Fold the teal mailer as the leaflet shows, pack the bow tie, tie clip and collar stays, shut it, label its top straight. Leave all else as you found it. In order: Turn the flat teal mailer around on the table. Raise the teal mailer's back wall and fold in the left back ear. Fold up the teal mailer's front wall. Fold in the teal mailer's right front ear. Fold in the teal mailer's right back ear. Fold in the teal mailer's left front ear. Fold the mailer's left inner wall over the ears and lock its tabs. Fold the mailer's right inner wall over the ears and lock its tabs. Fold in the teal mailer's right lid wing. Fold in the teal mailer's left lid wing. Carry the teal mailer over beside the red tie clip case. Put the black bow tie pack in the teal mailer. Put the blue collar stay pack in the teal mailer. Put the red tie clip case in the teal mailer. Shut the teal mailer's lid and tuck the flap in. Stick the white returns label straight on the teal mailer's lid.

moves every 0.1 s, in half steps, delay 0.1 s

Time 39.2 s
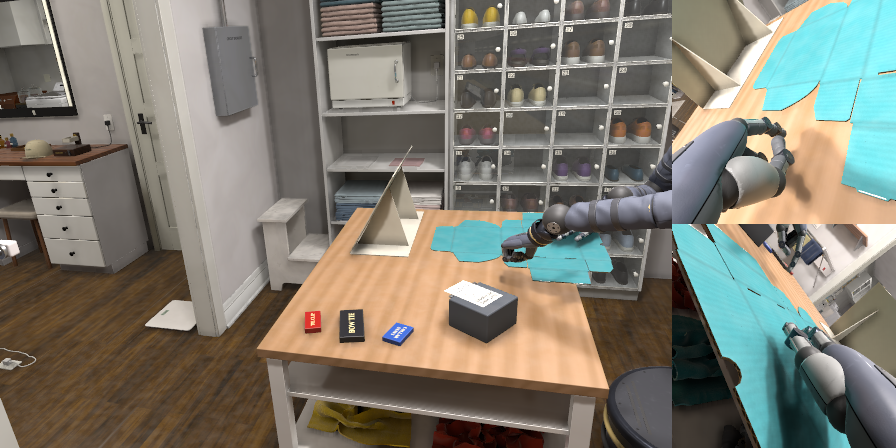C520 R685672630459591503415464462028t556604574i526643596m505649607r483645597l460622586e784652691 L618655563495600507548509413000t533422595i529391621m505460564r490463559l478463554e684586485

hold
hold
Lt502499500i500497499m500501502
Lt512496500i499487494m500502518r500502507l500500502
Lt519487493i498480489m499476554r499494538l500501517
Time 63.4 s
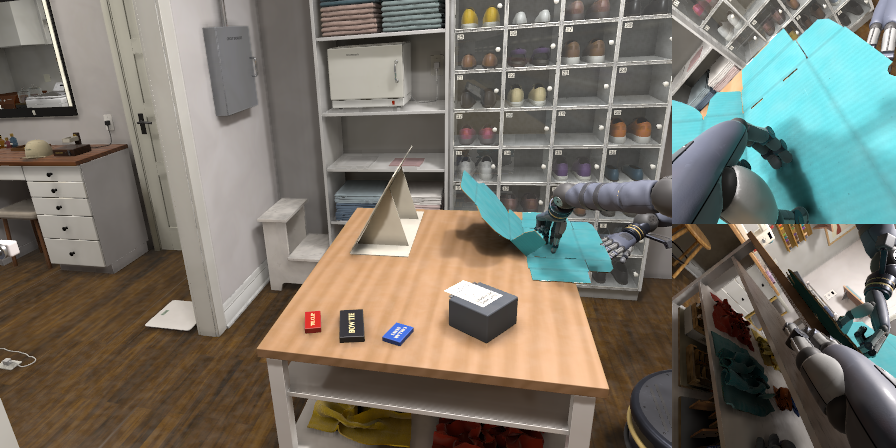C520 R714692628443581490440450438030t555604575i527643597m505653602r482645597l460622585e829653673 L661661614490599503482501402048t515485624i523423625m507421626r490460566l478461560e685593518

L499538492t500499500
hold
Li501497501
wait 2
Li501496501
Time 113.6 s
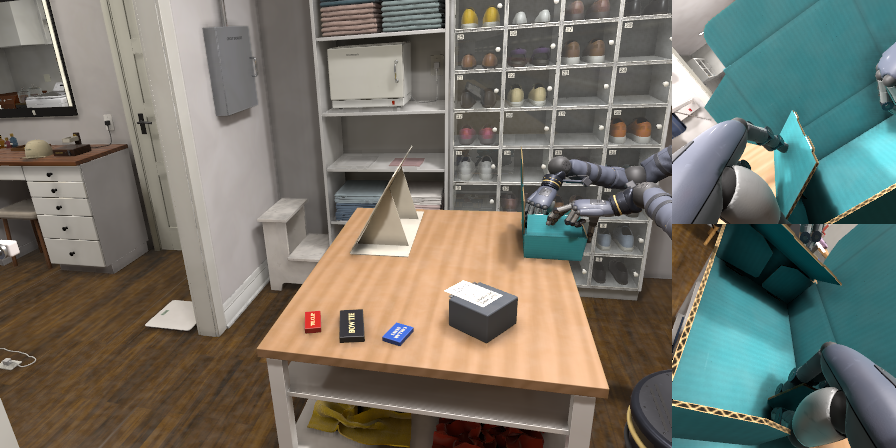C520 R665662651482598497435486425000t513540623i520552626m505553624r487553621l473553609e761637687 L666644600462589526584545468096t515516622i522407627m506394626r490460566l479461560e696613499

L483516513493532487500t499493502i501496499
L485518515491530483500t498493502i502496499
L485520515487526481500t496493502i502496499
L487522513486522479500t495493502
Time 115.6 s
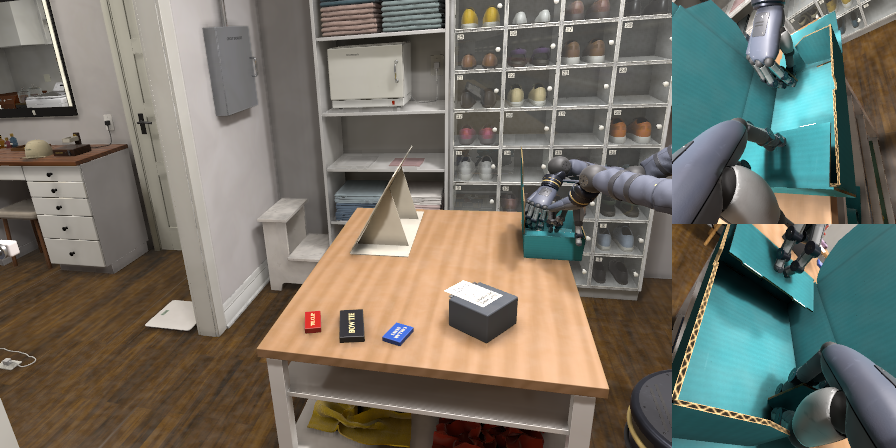C520 R665662651483598497435486425000t513540623i520552626m505553624r487553621l473553609e761637687 L662646595495600497519498402096t515512623i523398625m506394625r490460566l479461560e691591498

hold
L494506504
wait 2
L488506499500508502500t500492501i500501500m501505500
L482506495502516504500t500484501i500510500m500512500
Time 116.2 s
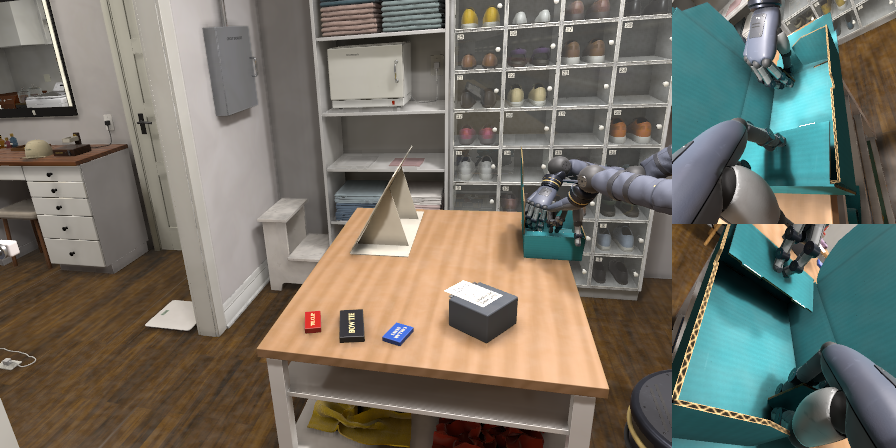C520 R665662651483598497435486425000t513540623i520552626m505553624r487553621l473553609e761637687 L662646595496600497517497402096t515512623i523398625m506394625r490460566l479461560e691591498

L480508496502520504500t500485501m500512500
L480510502504522502500t500487500m500512500e500502500
L482512505504522502500t500487500i500509499m500512500
L481510507504522504500t500487500i500511500m500513500
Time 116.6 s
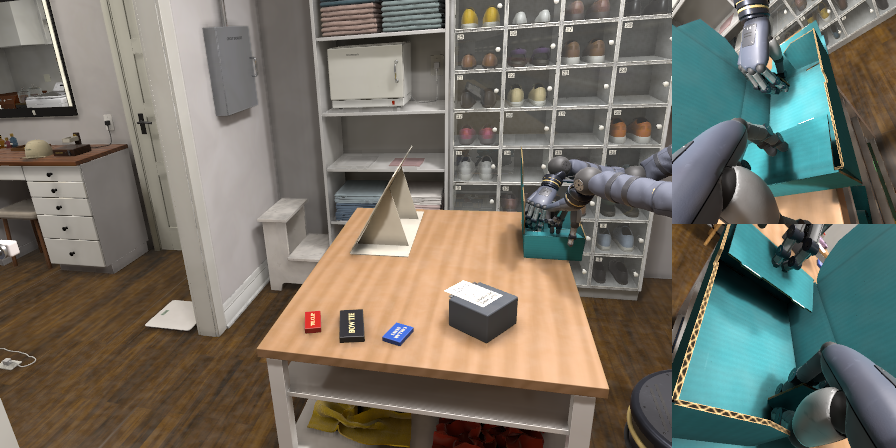C520 R665662651482598497435486425000t513540623i520552626m505553624r487553621l473553609e761637687 L660646594492600501503501400076t515496624i523407626m506403625r490460566l479461560e691592497

L481510507504522504500t500492500i500512500m500513500
L483512507504522502500t500495500i500512500m500512500
L483512507504522502500t500501500i500502500m500504500
L484514505504522502500t500493499i500503500m500502500r500500499l500500499
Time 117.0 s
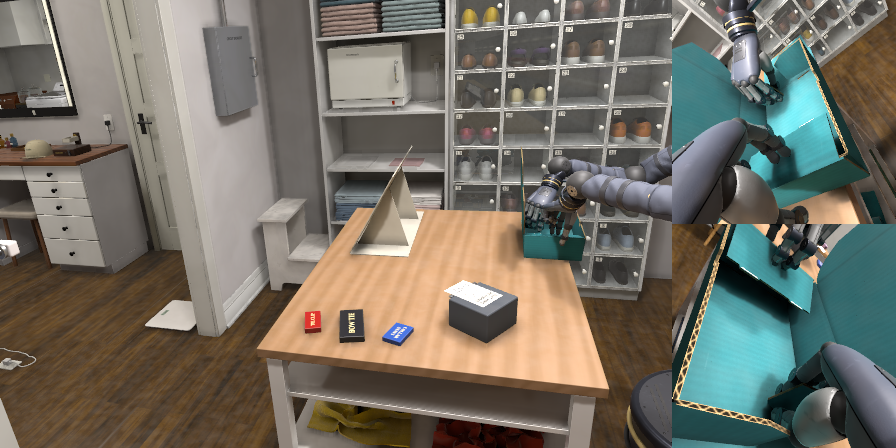C520 R665662651482598497435486425000t513540623i520552626m505553624r487553621l473553609e761637687 L658647596489599506486505401054t515484624i524416625m507415625r490460566l479461560e691595499

L483514507506520502500t501482497i499508500m499507499r500500497l500500498
L485512511506518502500t502472493i499515499m499512498l500500497
L489512511504512502500t502475493i499516498m499514497r500500497l501500497
L489512507504504502500t499514503i500504500m500501501r500500502l500500502
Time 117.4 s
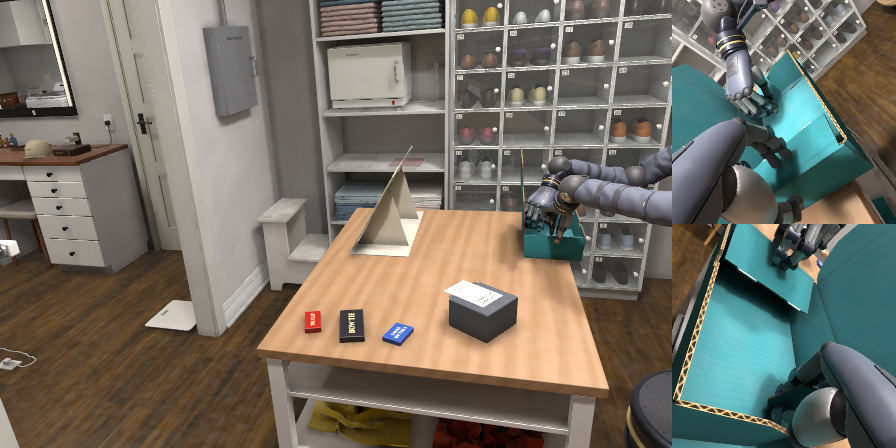C520 R665662651482598497435486425000t513540623i520552626m505553624r487553621l473553609e761637687 L657647597489598513471509405032t516468622i524420626m506423624r490460564l479461558e690598501

L493512508504500500500t498522504m501496502r500500502l500500502
L495512510504498500500t498525504m501494503
L495512510504498500500t499510501m500498501r500500502l500500501
L495510510504500502500t500501500
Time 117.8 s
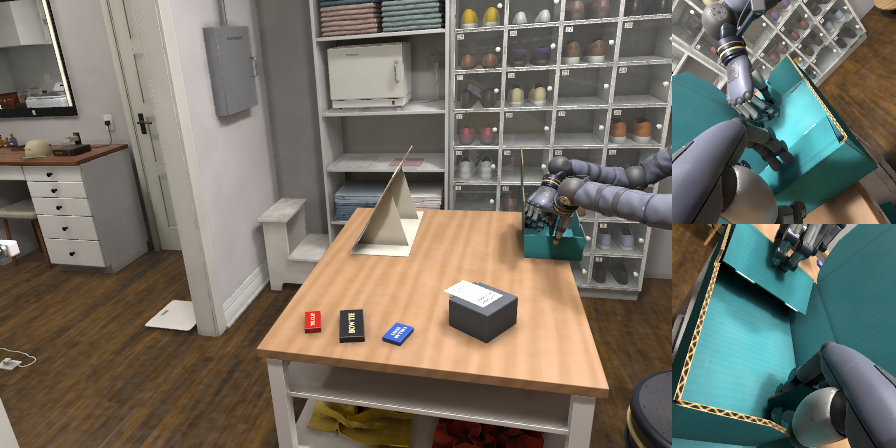C520 R665662651483598497435486425000t513540623i520552626m505553624r487553621l473553609e761637687 L657648598487598517470513406044t515483625i524424625m506424625r490460565l479461559e691600501

L495512512t500496500
L497514516500500502500
L497514518
L497512516
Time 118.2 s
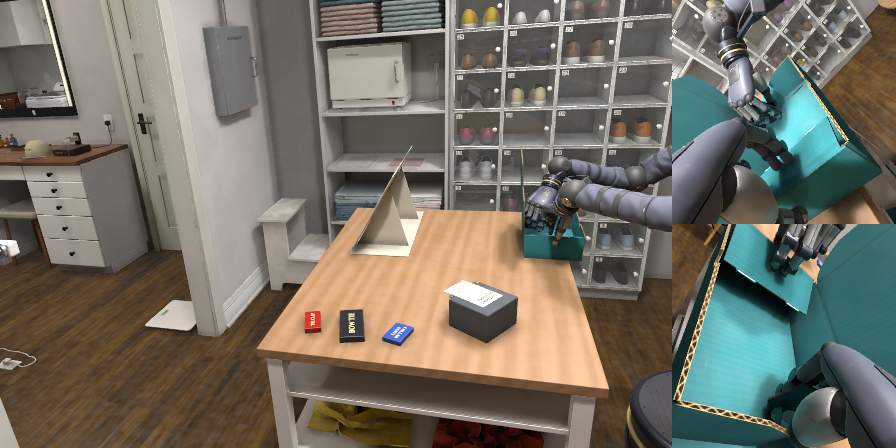C520 R665662651483598497435486425000t513540623i520552626m505553624r487553621l473553609e761637687 L657649600486597520469515406045t515483625i524424625m506423626r490460566l479461559e691601501

L495510510
L496508506500498500500
Li501500500
L494508506498500500500
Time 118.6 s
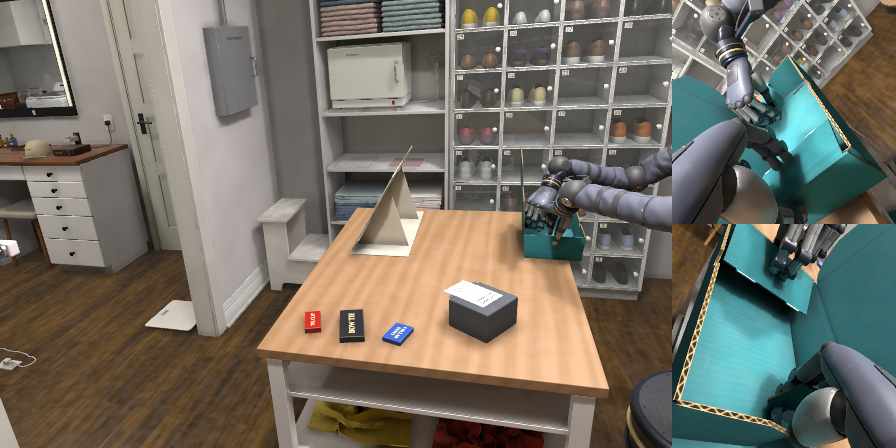C520 R665662651483598497435486425000t513540623i520552626m505553624r487553621l473553609e761637687 L658649602485597520470515406045t515483625i523424625m506423626r490460566l479461559e691601501

Lt501499499
hold
L494510504m500505500
L494518504494500504500m500506500
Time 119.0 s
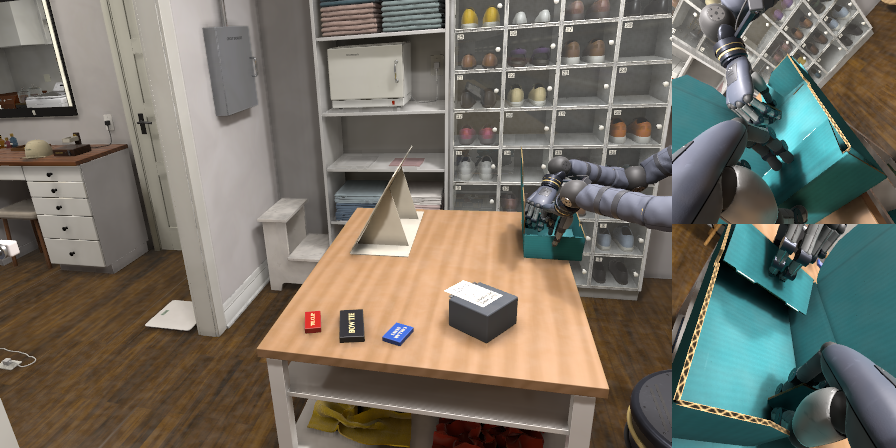C520 R665662651483598497435486425000t513540623i520552626m505553624r487553621l473553609e761637687 L658649602485597519470514406045t515483624i524424625m506423626r490460566l479461559e691601502

L494526502487500507500t500500501
L494528500485500507500t500495500i499503500m500503499
L492528497483500507500t500493500i499504500m500502499r500499498l500500499e493484510
L490524497483500507500l500500498
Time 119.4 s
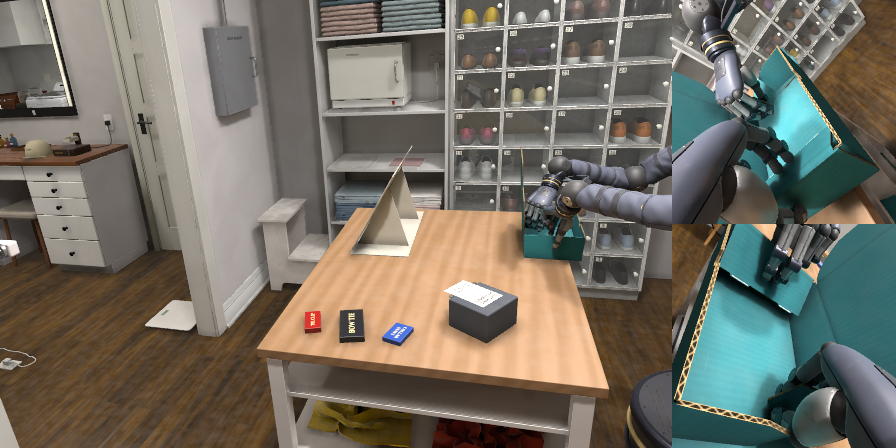C520 R665662651482598497435486425000t513540623i520552626m505553624r487553621l473553609e761637687 L658653601481597513469507405041t515482625i524425625m506428625r490460566l479461559e690600503

L490518497483500507500r500500497
L490516499486500505500t500495499i500504499m500504499r500500498l501499498
L490514499490500503500i500504499m500505499
L490512497t500496499i500504500m500504500
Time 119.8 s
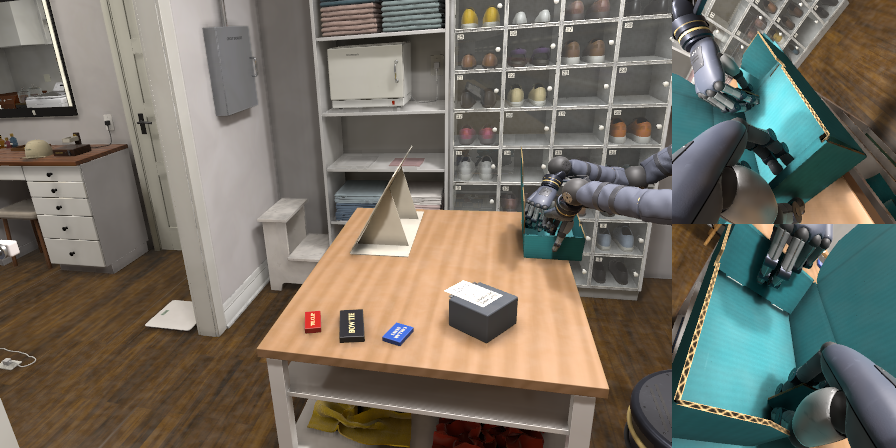C520 R665662651482598497435486425000t513540623i520552626m505553624r487553621l473553609e761637687 L657655600475597503469495405032t515475624i523428625m506430624r490460563l478461557e689597505

L490508497500500498500m500503500
L490506497508500497500t500498500i500503500m500503500
L490506497514500495500t500498500m500503500
L490506495517500493500t500498500
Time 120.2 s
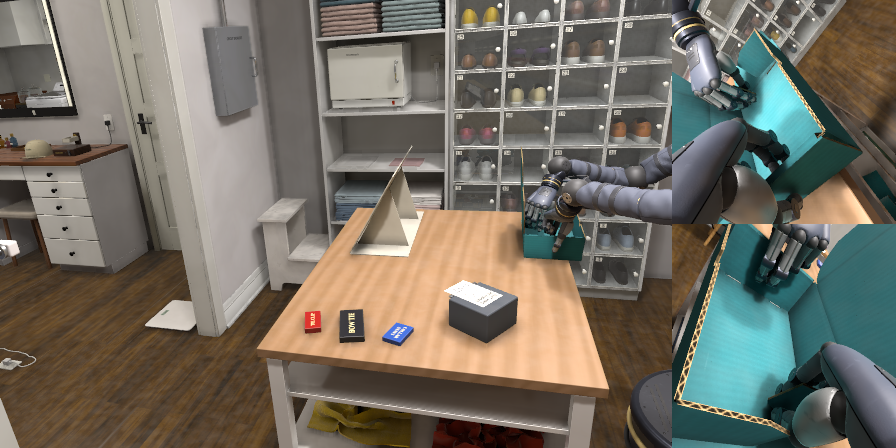C520 R665662651482598497435486425000t513540623i520552626m505553624r487553621l473553609e761637687 L657656599476597503469496405025t515472623i524431625m506433625r490459563l479460557e689598504

L490504495517500493500t500497499i499504499m500505499r500500499
L490504497517500493500t500496499i499505499m500506498l500500499
L488504497517498493500t500495499i499506499r500500499
L488502495514498495500t501495499m500507498r500500499
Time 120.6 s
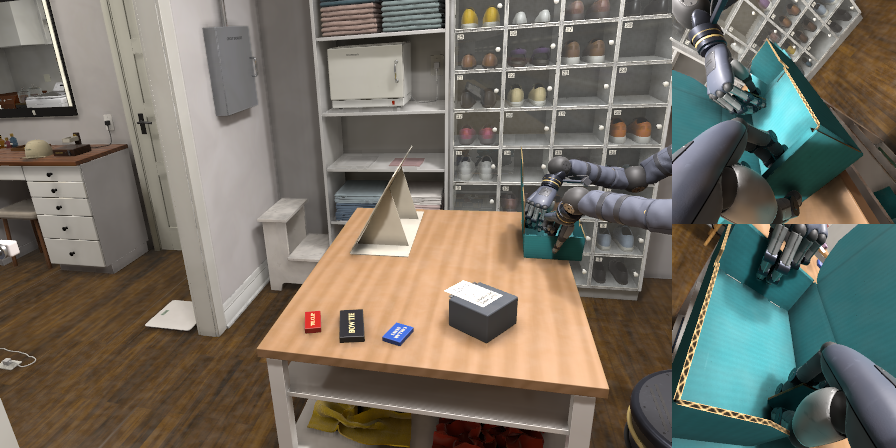C520 R665662651483598497435486425000t513540623i520552626m505553624r487553621l473553609e761637687 L657656598480597516469509405021t515469623i523432625m506433625r490459562l479460556e692602500

L490502497510500497500t501494499i500506499r500499499l500500499
L490504499506500498500t501493498i500507498m500508497r500499498
Lt501492498i499508498m500509497
Lt501491497i499508498m500510496l500500499
